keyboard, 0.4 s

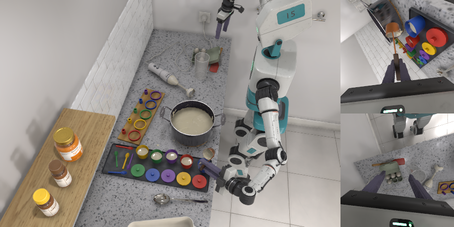R 309 1125 1568, -6 100 4, -58 0 -82, 85. L 142 1240 711, -66 22 72, -21 86 -46, 15. Base. Camera 2320, -1 77 63, 100 1 0

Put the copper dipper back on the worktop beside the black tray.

L> a38 r26 s1 k12 q1 j10 x15
